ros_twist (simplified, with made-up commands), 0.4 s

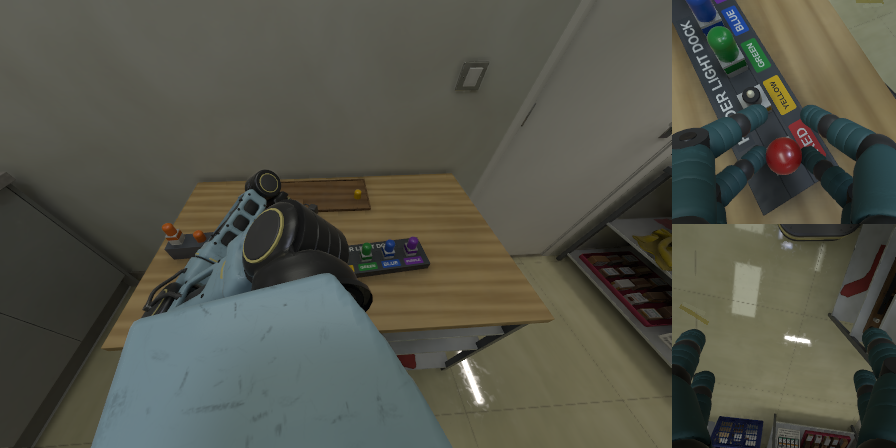R 411 -182 273, 0 0 -100, 0 100 0, 112, tips 19 -66 131, 19 66 131, -19 66 131, -19 -66 131. L 133 451 116, 51 -39 -77, -60 -80 0, 23, tips 19 19 131, 19 -20 131, -19 -20 131, -19 20 131. Base. Head 74 47. Camera 73 77 618, 18 65 -73, 96 -27 0

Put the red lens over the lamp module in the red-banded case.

right_twist: {linear: {x: 0.000, y: 0.000, z: 0.000}, angular: {x: 0.00, y: 0.00, z: 0.00}}
right_gripper: {position: 0.112}
right_thumb: {thumb_x: 0.000, thumb_y: 0.000, thumb_z: 0.000}
right_index: {index_x: 0.000, index_y: 0.000, index_z: 0.000}
right_middle: {middle_x: 0.000, middle_y: 0.000, middle_z: 0.000}
right_ring: {ring_x: 0.000, ring_y: 0.000, ring_z: 0.000}
left_twist: {linear: {x: -0.001, y: 0.001, z: -0.033}, angular: {x: 0.00, y: 0.00, z: 0.00}}
left_gripper: {position: 0.023}
left_thumb: {thumb_x: 0.000, thumb_y: 0.000, thumb_z: 0.000}
left_index: {index_x: 0.000, index_y: 0.000, index_z: 0.000}
left_middle: {middle_x: 0.000, middle_y: 0.003, middle_z: 0.000}
left_ring: {ring_x: 0.000, ring_y: 0.000, ring_z: 0.000}
cmd_vel: {linear: {x: 0.000, y: 0.000}, angular: {z: 0.000}}
head: {pan: 0.00, tilt: 0.00}
